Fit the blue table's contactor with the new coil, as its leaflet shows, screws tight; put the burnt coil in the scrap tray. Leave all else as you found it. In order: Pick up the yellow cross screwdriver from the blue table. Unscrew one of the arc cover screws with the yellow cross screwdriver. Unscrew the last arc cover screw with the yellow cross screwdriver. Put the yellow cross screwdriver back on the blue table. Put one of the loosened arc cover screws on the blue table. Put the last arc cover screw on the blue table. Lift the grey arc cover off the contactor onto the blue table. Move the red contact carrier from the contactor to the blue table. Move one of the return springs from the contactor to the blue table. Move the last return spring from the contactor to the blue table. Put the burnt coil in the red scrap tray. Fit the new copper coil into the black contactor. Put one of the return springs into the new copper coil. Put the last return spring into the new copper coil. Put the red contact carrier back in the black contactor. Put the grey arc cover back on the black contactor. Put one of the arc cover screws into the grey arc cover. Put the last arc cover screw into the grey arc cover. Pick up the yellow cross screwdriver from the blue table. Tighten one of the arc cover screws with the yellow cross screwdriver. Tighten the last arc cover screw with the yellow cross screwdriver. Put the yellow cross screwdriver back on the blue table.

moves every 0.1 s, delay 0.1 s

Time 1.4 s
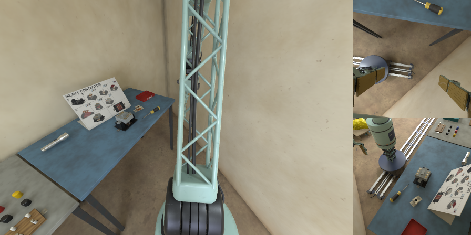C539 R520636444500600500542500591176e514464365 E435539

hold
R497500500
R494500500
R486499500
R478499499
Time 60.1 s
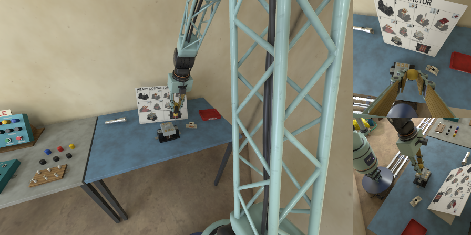C538 R498619429491596525597503523031e526457325 E480538

R499500500500522500500
R499500500500523499500
R499499500500523499500
R498500501500524499500
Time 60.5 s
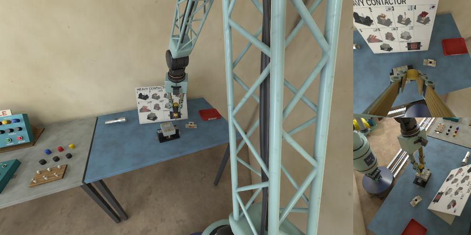C538 R497619430501596527599503488031e522457325 E480538

R499500501500525500500
R498500501500527500500
R499500501500529500500
R499501502500530499500
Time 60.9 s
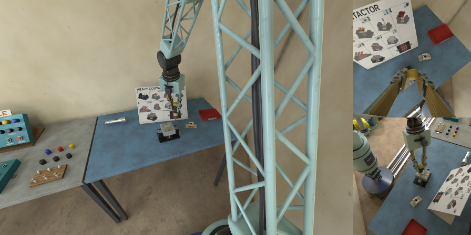C538 R497619430512597523583503444031e517459327 E480538

R499500502500532499500
R499500502500535499500
R499500502500538500500
R499500503500540500500
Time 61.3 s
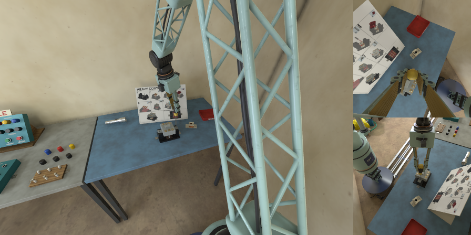C538 R496619431522596515547503412031e512463333 E480538

R500501502500542499500
R501501502500541499500
R501501501500537500500
R501501500500528500500
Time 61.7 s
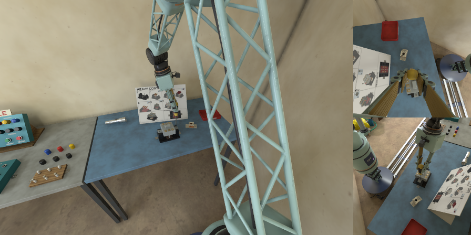C538 R497619432527596499488503401031e509469343 E480538

R500503499500519500500
R499503499500510500500
R500504499
R500504498500494500500
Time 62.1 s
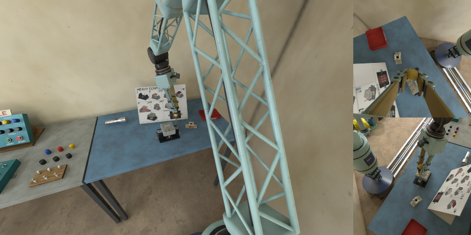C538 R497621431526596494470502405031e509471346 E480538

R500503498500487500500
R500502497500477500500
R501502497499468500500
R502502497499461500500
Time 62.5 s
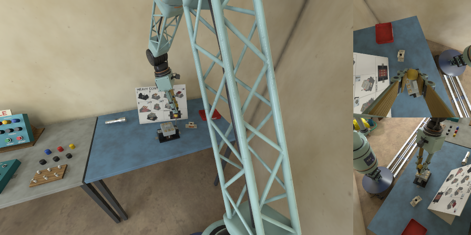C538 R497621430527596504503504400031e509467340 E480538

R503502498499458500500
R503502499498458500500
R502502500498460499500
R502502500498463499500
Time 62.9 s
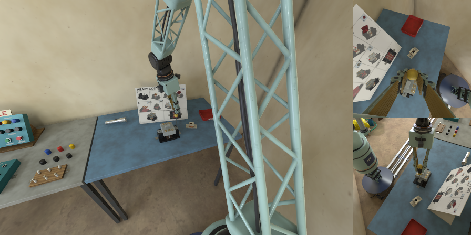C538 R497621429518596520562504422031e514461330 E480538

R502502500498466498500
R502502501499468498500
R502502500499471499500
R501502500499473499500
